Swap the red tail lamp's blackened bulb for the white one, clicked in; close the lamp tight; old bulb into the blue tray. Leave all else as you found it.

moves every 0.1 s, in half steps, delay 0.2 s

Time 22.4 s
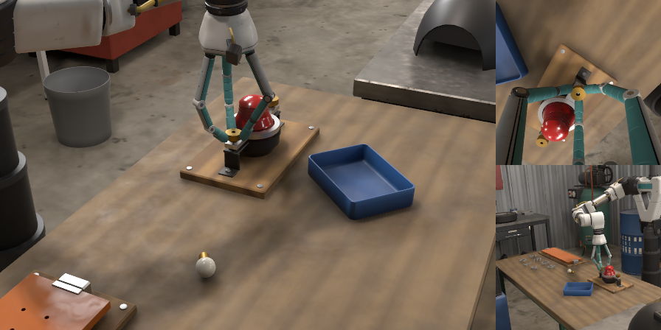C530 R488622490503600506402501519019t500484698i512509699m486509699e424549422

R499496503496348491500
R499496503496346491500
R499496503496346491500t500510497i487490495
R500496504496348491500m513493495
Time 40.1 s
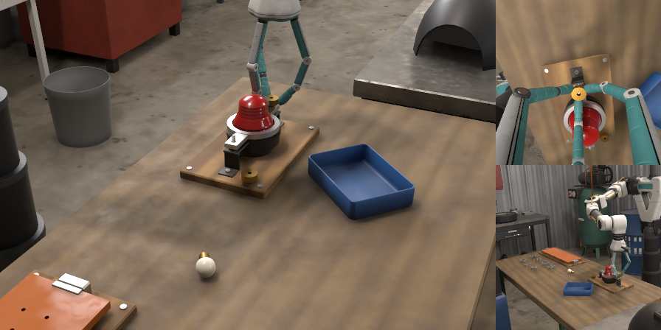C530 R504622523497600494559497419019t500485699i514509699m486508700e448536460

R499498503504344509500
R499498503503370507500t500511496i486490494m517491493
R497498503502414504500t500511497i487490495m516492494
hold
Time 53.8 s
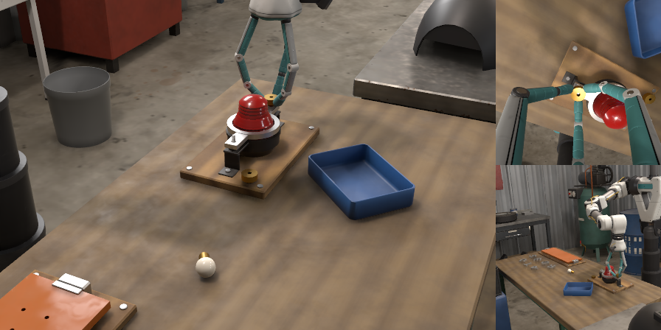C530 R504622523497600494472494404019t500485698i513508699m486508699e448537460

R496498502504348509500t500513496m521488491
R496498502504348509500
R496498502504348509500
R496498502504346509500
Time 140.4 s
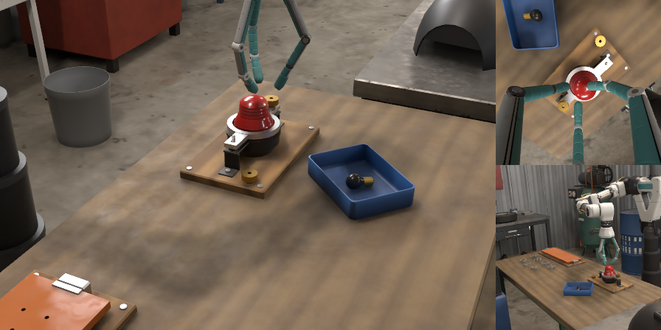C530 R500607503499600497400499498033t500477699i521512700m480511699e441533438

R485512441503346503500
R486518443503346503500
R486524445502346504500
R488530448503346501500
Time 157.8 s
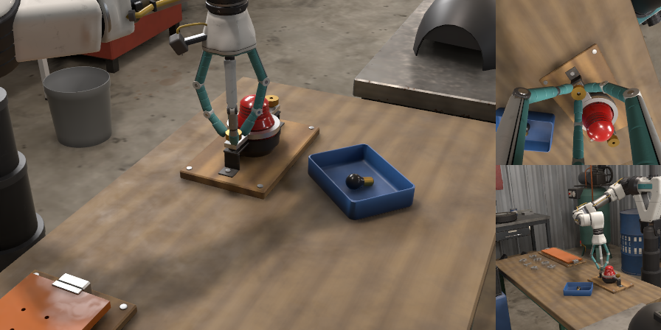C530 R489621490503600506487495599023t500483700i516509700m484509700e423553423

R499494503496360491500t500496500i503501500m497502500
R499498503496352491500
R498498501496348491500
R498498501494348492500
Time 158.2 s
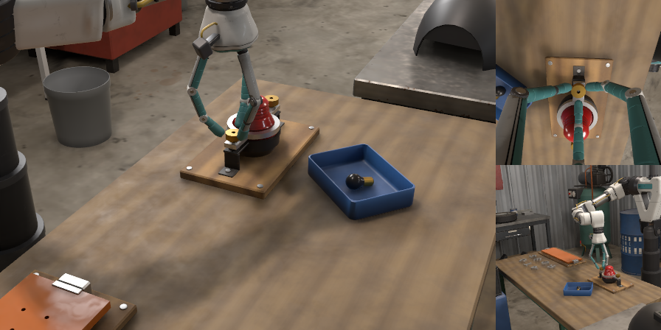C530 R489620490503600506425498567030t500479700i519511700m481511700e425548422

R499498503496348491500
R499498503496348491500
R499498503496348491500
R499498503496348491500
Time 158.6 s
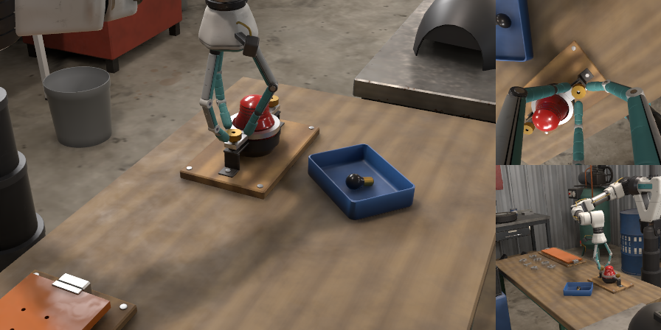C530 R489620490503600506402504479031t500478700i519511700m481511700e426544421

R499498503496348491500
R499498503496348491500
R499498503494348492500
R499498503496348491500
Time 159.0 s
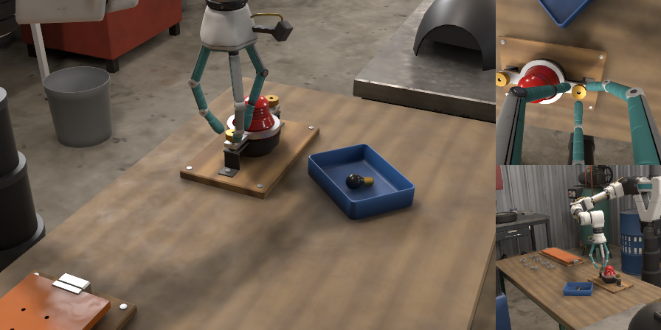C530 R489620490503600506442506419031t500478700i519511700m481511700e427541420

R499498503497348493500
R499498503497348493500
R499498503496348491500
R499496503496346491500
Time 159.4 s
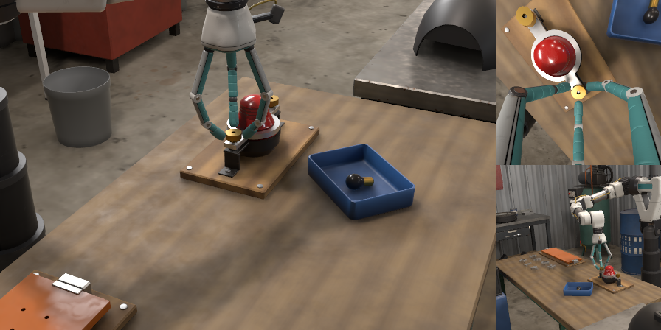C530 R489620490502600506532505405031t500478700i519511700m481511700e428538420

R499498503496346491500
R498498501494348492500
R499498503496348491500
R499498503496350491500
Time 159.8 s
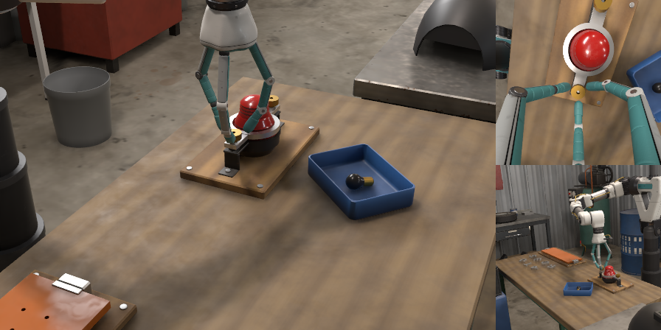C530 R489620490503600505587500451031t500478700i519511700m481511700e428535420

R497506503497366493500
R499510503498388495500
R499510503498426496500
hold
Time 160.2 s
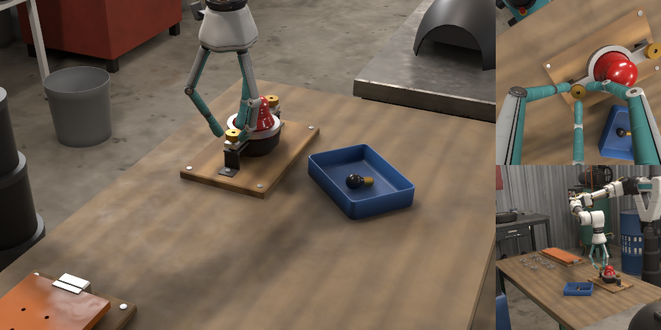C530 R489621490503600506595496530031t500478700i519511700m481511700e429533420

hold
hold
hold
hold
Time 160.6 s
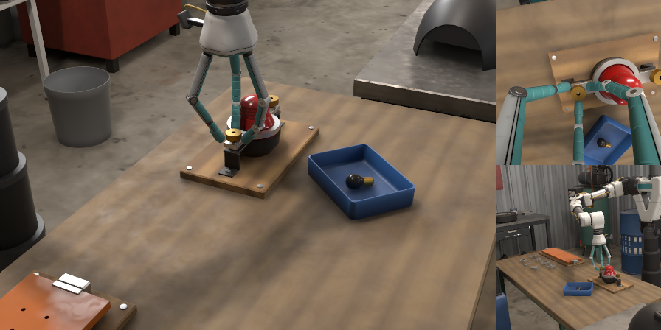C530 R489622490503600506591495541031t500478700i519511700m481511700e429533420

Rt500506500i495497500m505497500
hold
Rt500506500i495497500m505497500
Rt500501499i499500499m505497499
Rt500505498i493496497m506496497
Rt500512496i485492494m514492494
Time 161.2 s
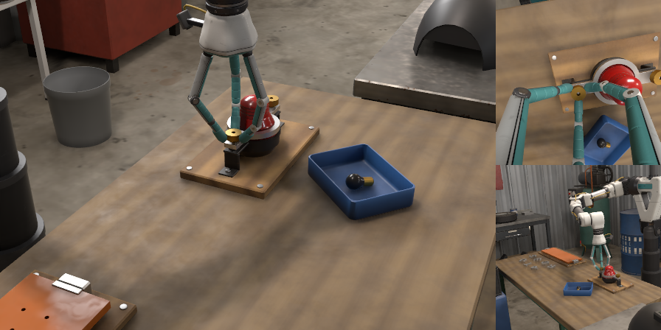C530 R488622490502600506591495541020t500484699i515508699m486508699e429533420

Rt500514496i483491494m515491494
Rt500513496
R499498503498520501500
R499498503499558503500
R499498503502598505500
R499498503503628507500
R499498503503644507500
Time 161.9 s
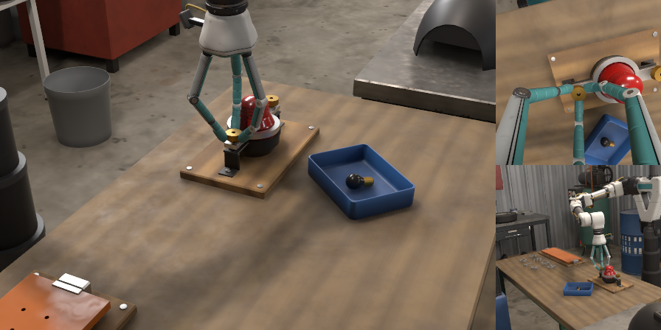C530 R488622490503600505598497517019t500484699i515508699m486509699e429534420

R499498503504652509500
R499498503504656509500
R499498503504658509500
R499498503504658509500
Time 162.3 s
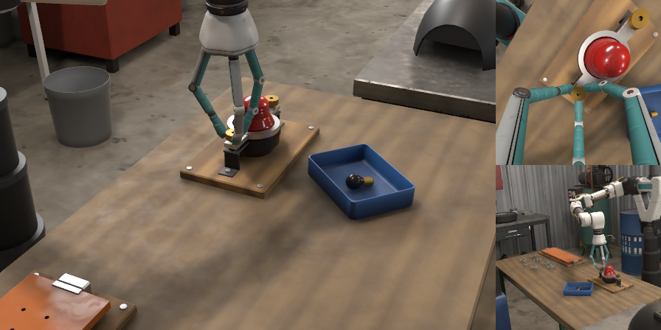C530 R488622490502600506581502441019t500484699i515507699m487509699e428536420

R499498503504658509500i484494494m514489494
R499498503504658509500
R499498503504658509500
R499498503504658509500
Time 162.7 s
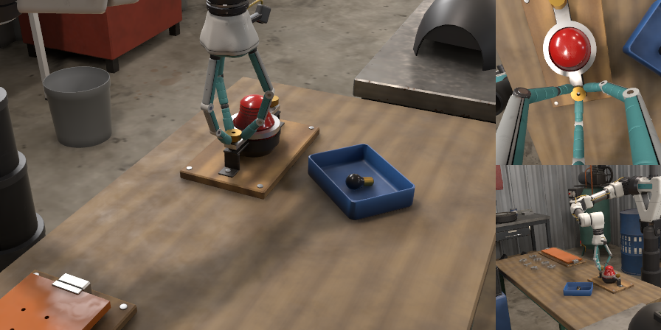C530 R489622490502600506518505402019t500484699i515508699m486509699e427539421

R499498503504658509500
R499498503504658509500
R499498503504658509500
R497498503504658509500
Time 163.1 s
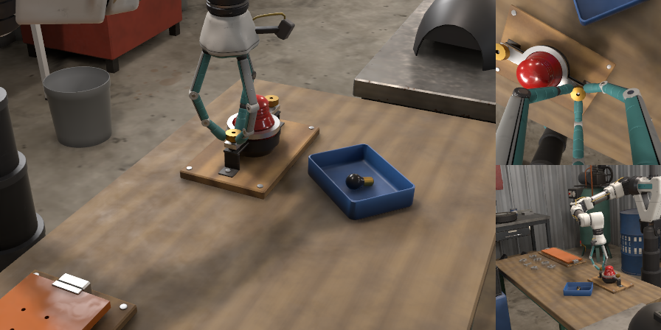C530 R489622490502600506436506423019t500484699i514508699m486508699e426543421

R497498503504658509500
R497498503502658510500
R500498504504658509500i486493496
R500498504504658509500
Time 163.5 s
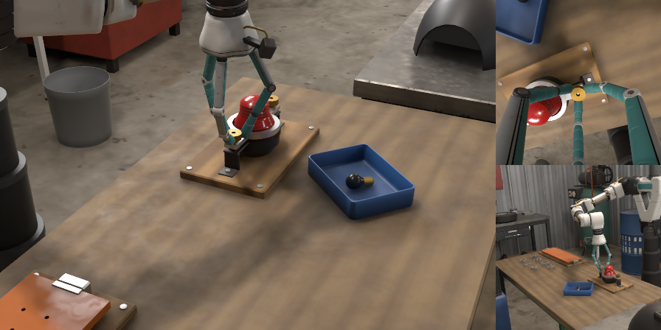C530 R489622490503600506401502511019t500484699i514508698m486508699e425547421

R500498504503658507500i485493495m517490493e489536509
R499498503504656509500t500514495i482491494m518488492
R499498503504656509500t500516494i480490493m520487491
R499498503503632507500t500517494i478490492m521486490
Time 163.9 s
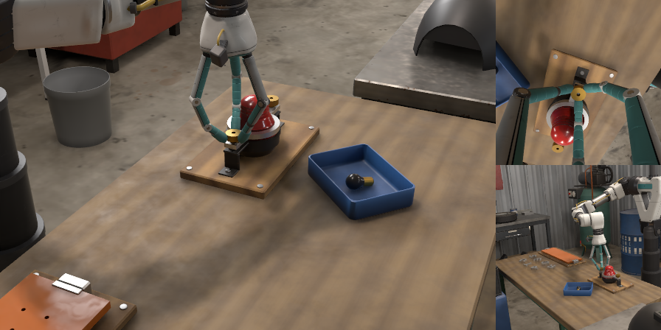C530 R488622490503600506444497583019t500484699i514508699m486508699e424552423

R500498504502586504500
hold
R500498504500516500500
hold
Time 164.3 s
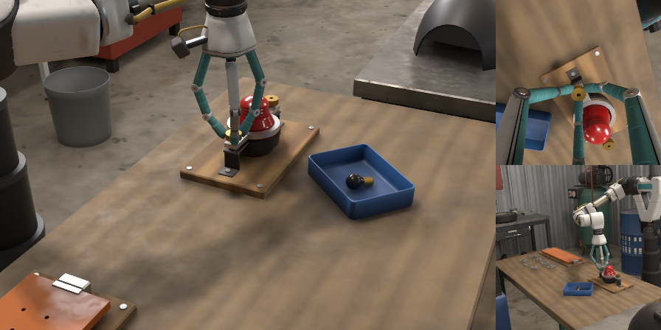C530 R488622490503600506496494600019t500485699i514508699m486509699e423555424

hold
hold
R500496504t500512496i484493494m516489493
R500494504500494500500t500504499i494497499m506496498
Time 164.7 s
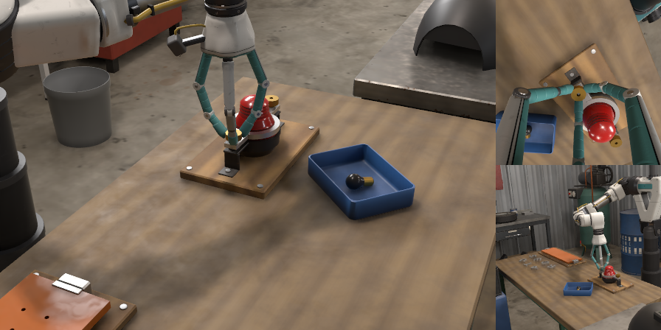C530 R488622490503600506500494600019t500485699i514508699m486509699e423555424

R500490504499472498500t500499500i501500500m499500500
R499486503498442496500t500499500i501501500m499501500
R499486503498406495500t500499500i501501500m499501500
R499490503497376493500t500499500i502501500m498502500
R499496503497360493500t500498500i502501500
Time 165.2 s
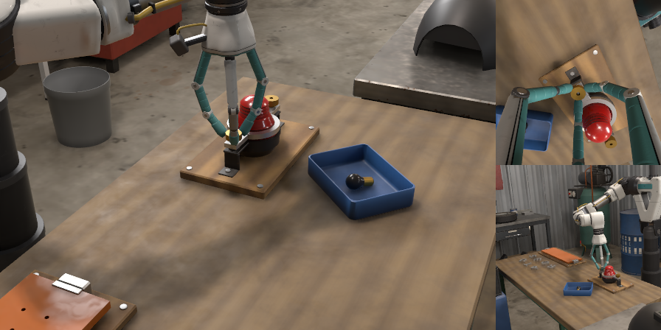C530 R489621490503600506474495597024t500481699i516509699m484509700e423553423

R498498501496352491500m498501500
R500498500496350491500i501501500m498501500
R498498501496348491500t500499500i501501500
R499498503496348491500
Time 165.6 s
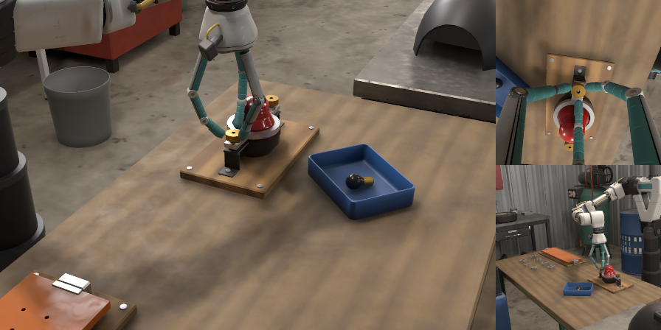C530 R489620490503600506413499550028t500480699i518510699m482511700e425549422

R499498503496348491500t500499500
R499498503496348491500
R499498503496348491500
R499498503496348491500
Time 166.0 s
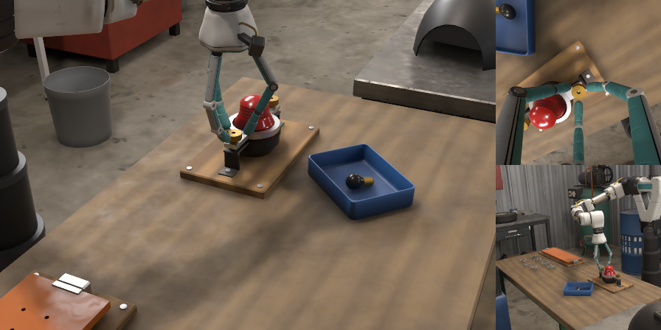C530 R489620490503600506402504479030t500479699i518511699m481511700e426544421

R499498503496348491500
R499496503496346491500
R498498501496346491500
R499498503496348491500
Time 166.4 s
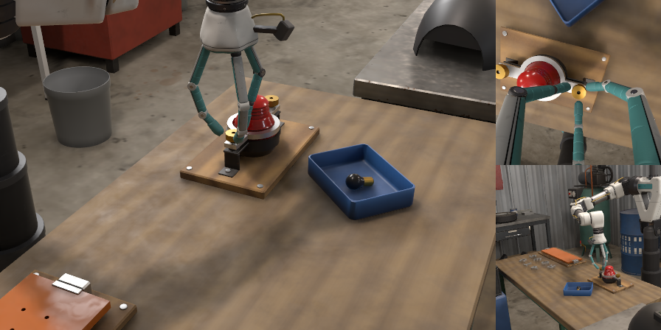C530 R489620490502600506450506413030t500478699i518511699m481511700e427541421

R499498503496348491500
R499498503496348491500
R499498503496348491500
R499498503496348491500
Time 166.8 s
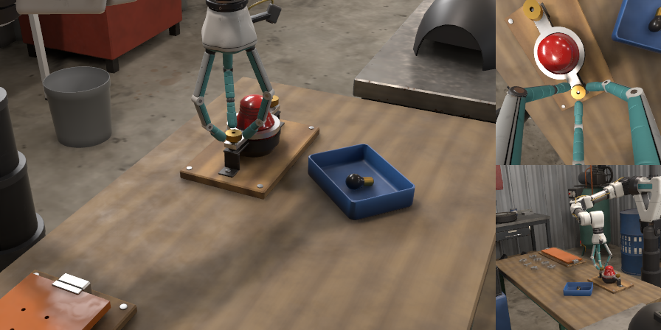C530 R489620490503600506532505405030t500478699i518511699m481511700e428538420

R499498503494348492500
R499498503494348492500
R499498503494350492500
R499504503497366493500
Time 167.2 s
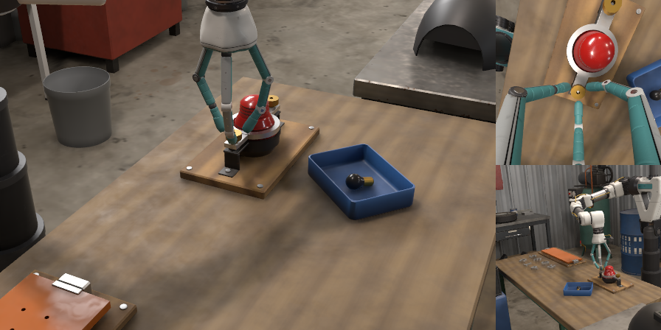C530 R489621490503600505592500460030t500478699i518511699m481511700e429535420

R497510503498388495500
R499510503498426496500
hold
hold
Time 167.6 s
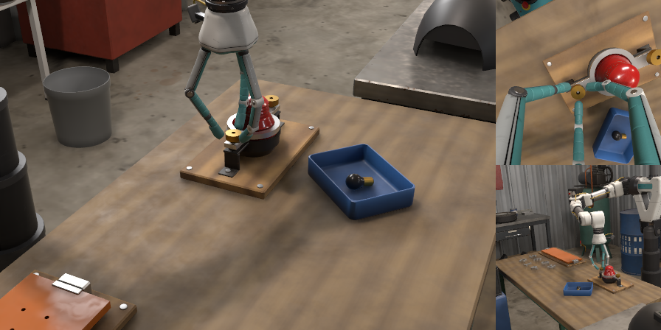C530 R489622490503600505594495534030t500478699i518511699m481511700e429534420

hold
hold
hold
Rt500505500i496497500m505497500
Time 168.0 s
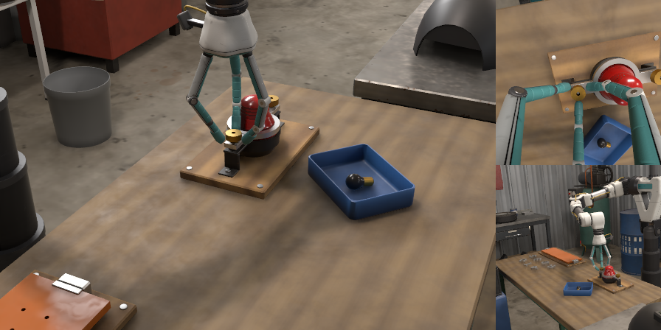C530 R489622490503600505591495541030t500478699i518511699m481511700e429534420

hold
Rt500505500i496498500m505497500
Rt500500499i496498500m501499500
Rt500504499i495497499m506496498
Rt500511496i488493495m514492494
Rt500513496i486492494m516491493
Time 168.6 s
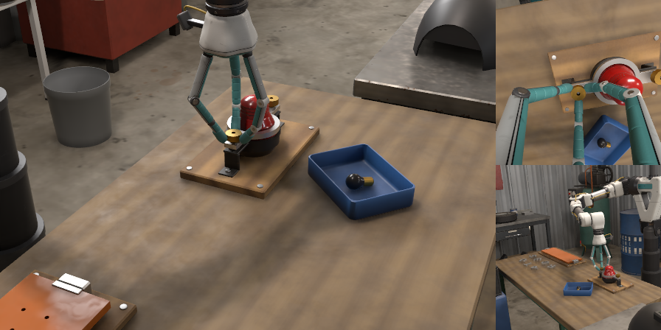C530 R489622490503600505591495540020t500483699i514508699m486509699e429534420

Ri486492494m515491494
R499498503501520502500
R499496503502556504500t500511497
R497496503502594505500
R497498503503624507500
R497498503503640507500
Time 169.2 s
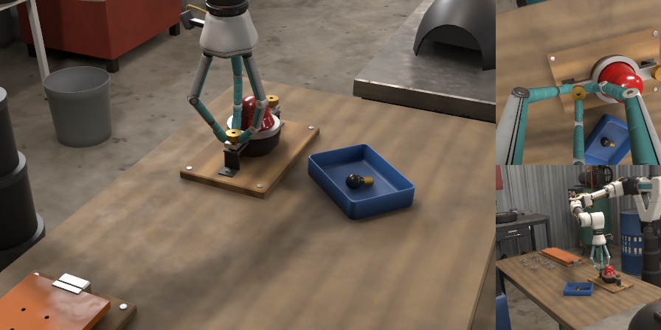C530 R489622490502600505598497518020t500483699i514508699m486509699e429534420

R499496503503650507500
R499496503504652509500t500512496i484491494m515490494
R500498504504654509500
R500498504504654509500m514490494
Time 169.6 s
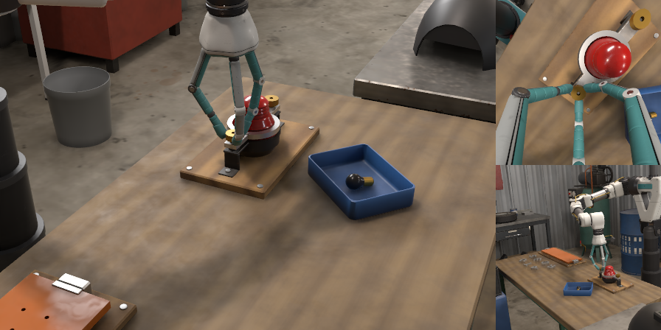C530 R488622490502600505582501443020t500483699i514508699m487509699e428537420

R500496504504654509500
R499496503503654507500t500514496i482490493m517488494
R499496503503654507500t500515495i480489492m519487492
R499496503503654507500t500516494i479489491m520487491
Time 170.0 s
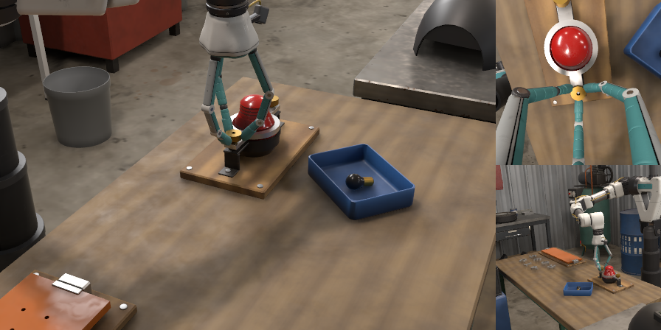C530 R488622490502600506522505403019t500483699i514508699m486509699e427540421

R499496503504654509500
R501496502504654509500m520488492
R501496502504654509500
R499496503503654507500t500510497i487492495m514492495
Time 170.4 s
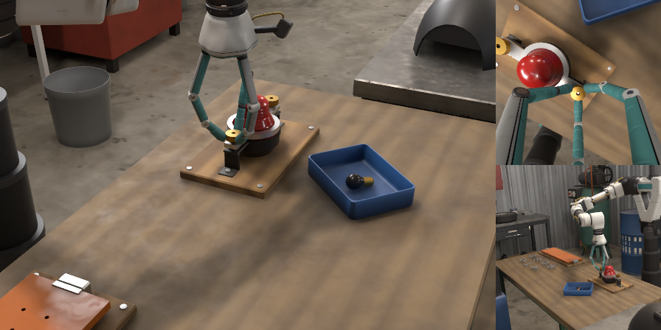C530 R488622490502600506441506419019t500484699i514508699m486508699e426543421

R499496503503656507500i487491495m515492494
R499496503503654507500
R499496503504654509500m515491494
R499496503504654509500
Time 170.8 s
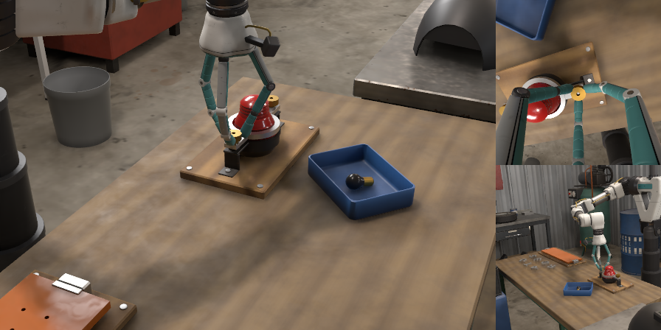C530 R488622490503600506400503491020t500484699i514508699m486509700e425547422

R499496503504654509500
R498496501503654507500
R498496501503654507500i485493495
R498498501503642507500m513490495
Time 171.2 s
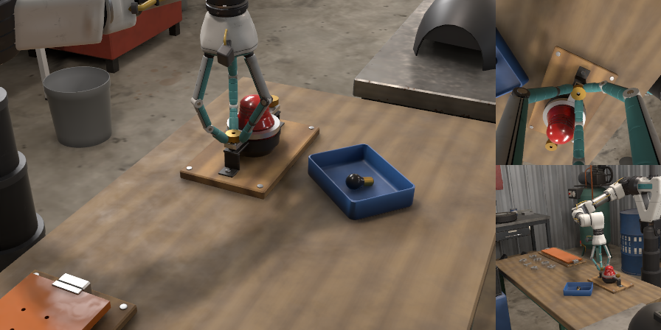C530 R489622490503600506427498569020t500484699i515507699m487509699e424551423

R498496501503620507500t500511497i482493494m513488494
R496498502502586505500t500513496i479493492m514487493
R497498503501550502500t500515495i476494491m515484492
Rt500512496i479498493m513483493
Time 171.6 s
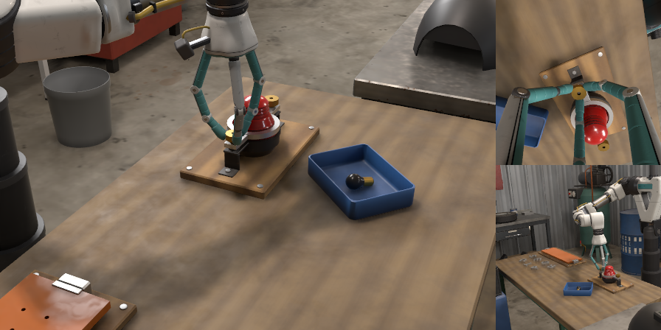C530 R489622490503600506493495600019t500484699i516505699m488511699e423555424

Rt500514495i477498492m515480491
Ri475499492m515479491
Rm515478491
Rt500511497i481499494m513487494
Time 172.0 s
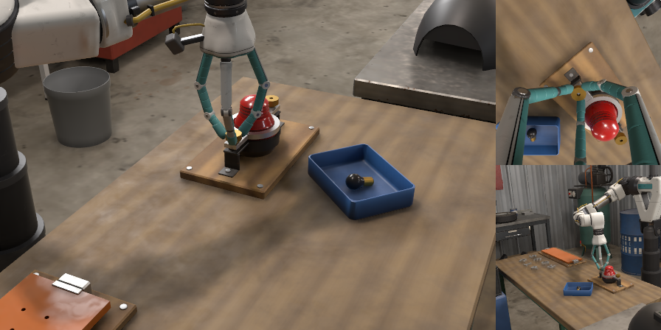C530 R488622490503600505508494599018t500485698i515503698m489512699e422556424

Rt500504499i493500498m504494498
Rt500499500i501500500m499500500
Rt500499500i501501500m498500500
Rt500498500i501502500m498500500
Rt500498500i501502500m498501500
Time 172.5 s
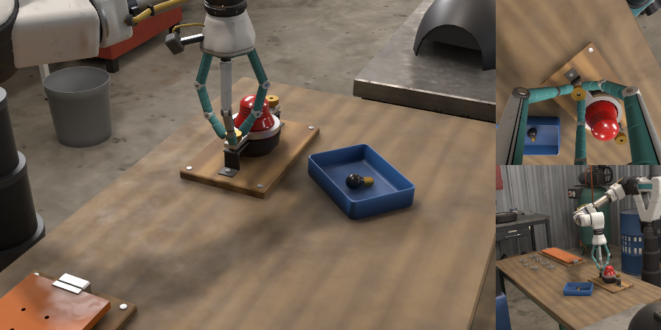C530 R489622490503600505508494599022t500483699i517503699m488513700e422556424

Rt500495500i503504500m495502500
Ri503505500m494501500
Ri502505501m495499500
hold
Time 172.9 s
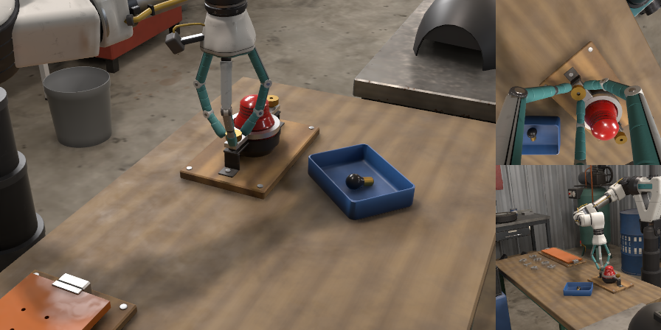C530 R489622490503600505509494599031t500478699i520507699m483514700e422556424

R499496503i500502501m499498500
R499484503t500499501i499501500
R499472503499496498500
R496458502498474490500
R492452501495448478500
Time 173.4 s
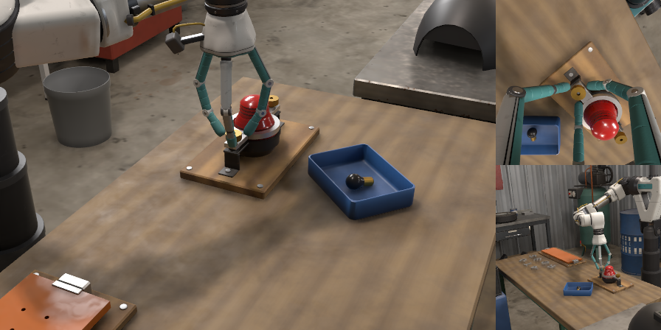C530 R489621490503600505509494599034t500477700i521511700m480512700e423555424

R481446502490430463500
R468444501486422454500
R452444500482428445500
R440448498478436440500
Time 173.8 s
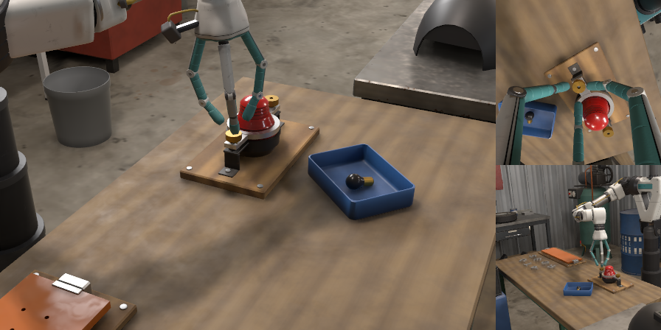C530 R488614490515599505481498598034t500476700i520511700m480512700e419551417

R435452501478444440500
R435456503477452444500
R453468503483468462500
R474482505490482478500
